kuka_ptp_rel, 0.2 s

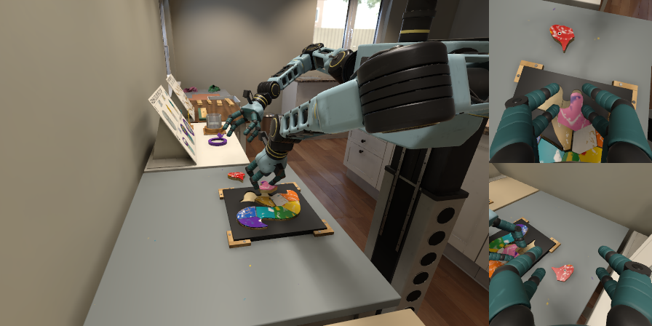R joints 37 101 -59 134 90 -14 80, 446 -247 159, 63 53 -57, 64 -77 0, 79, tips 19 -48 131, 19 48 131, -19 48 131, -19 -48 131. L joints 94 24 -115 111 -104 37 -74, 401 -65 65, 12 -50 -86, -97 -23 0, 31, tips 19 24 131, 19 -24 131, -19 -24 131, -19 24 131. Torso joints 732. Base. Camera 579 593 422, -17 -90 -41, -98 18 1

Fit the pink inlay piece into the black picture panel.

R: GRIP(79.6)
L: PTP_REL {A1 -0.96, A2 -0.69, A3 -0.34, A4 -1.32, A5 0.72, A6 -0.81, A7 -2.64}
L: GRIP(31.5)
